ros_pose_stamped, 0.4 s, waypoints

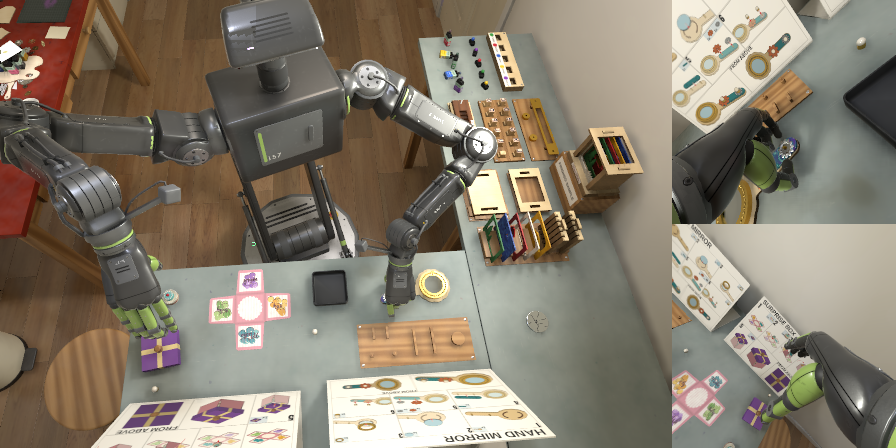R 411 -338 1221, -1 1 -100, 100 -5 -1, 96, tips 15 -12 123, 21 106 124, 4 106 125, -13 107 122, -28 104 102. L 477 122 807, -1 0 -100, -93 38 1, 23, tips 16 -21 107, 17 -73 107, 6 -44 68, -10 -42 60, -22 -40 55. Base. Camera 711 -146 1940, -40 17 -90, 38 92 1
right_pose: {position: {x: 0.4108, y: -0.3380, z: 1.2209}, orientation: {x: -0.726, y: -0.688, z: 0.001, w: 0.005}}
right_gripper: {position: 0.0960}
right_thumb: {thumb_x: 0.0150, thumb_y: -0.0120, thumb_z: 0.1231}
right_index: {index_x: 0.0211, index_y: 0.1056, index_z: 0.1242}
right_middle: {middle_x: 0.0040, middle_y: 0.1063, middle_z: 0.1253}
right_ring: {ring_x: -0.0125, ring_y: 0.1067, ring_z: 0.1216}
right_little: {little_x: -0.0281, little_y: 0.1044, little_z: 0.1022}
left_pose: {position: {x: 0.4774, y: 0.1215, z: 0.8072}, orientation: {x: 0.557, y: -0.831, z: -0.002, w: 0.002}}
left_gripper: {position: 0.0226}
left_thumb: {thumb_x: 0.0163, thumb_y: -0.0209, thumb_z: 0.1066}
left_index: {index_x: 0.0166, index_y: -0.0727, index_z: 0.1075}
left_middle: {middle_x: 0.0063, middle_y: -0.0444, middle_z: 0.0681}
left_ring: {ring_x: -0.0103, ring_y: -0.0423, ring_z: 0.0598}
left_little: {little_x: -0.0217, little_y: -0.0402, little_z: 0.0547}
base: {forward: 0.0000, left: 0.0000, turn_left: 0.000}

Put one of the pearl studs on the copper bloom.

right_pose: {position: {x: 0.4106, y: -0.3380, z: 1.2209}, orientation: {x: -0.726, y: -0.688, z: 0.001, w: 0.005}}
left_pose: {position: {x: 0.4772, y: 0.1209, z: 0.8118}, orientation: {x: 0.557, y: -0.831, z: -0.002, w: 0.002}}
left_gripper: {position: 0.0221}
left_thumb: {thumb_x: 0.0166, thumb_y: -0.0211, thumb_z: 0.1062}
left_index: {index_x: 0.0165, index_y: -0.0729, index_z: 0.1074}
left_middle: {middle_x: 0.0063, middle_y: -0.0434, middle_z: 0.0731}
left_ring: {ring_x: -0.0102, ring_y: -0.0402, ring_z: 0.0657}
left_little: {little_x: -0.0207, little_y: -0.0382, little_z: 0.0577}
base: {forward: 0.0000, left: -0.0001, turn_left: 0.000}
